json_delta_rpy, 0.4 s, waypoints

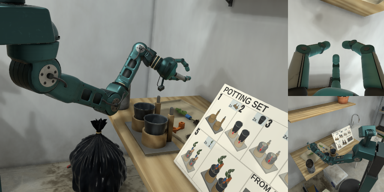R 759 -10 1075, 92 -21 -33, 31 90 30, 34, tips 0 -25 152, 22 13 152, -22 13 152. Base. Camera -228 -717 1367, 68 66 -32, 71 -70 7

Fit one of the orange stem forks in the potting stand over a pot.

{"arm": {"position": {"x": 31.3, "y": -6.2, "z": 14.8}, "rotation": {"roll": 20.0, "pitch": -12.2, "yaw": -7.6}, "thumb": {"thumb_x": 0.0, "thumb_y": -0.1, "thumb_z": 0.0}, "index": {"index_x": 0.0, "index_y": -0.1, "index_z": -0.1}, "middle": {"middle_x": -0.3, "middle_y": 0.3, "middle_z": -0.2}}}
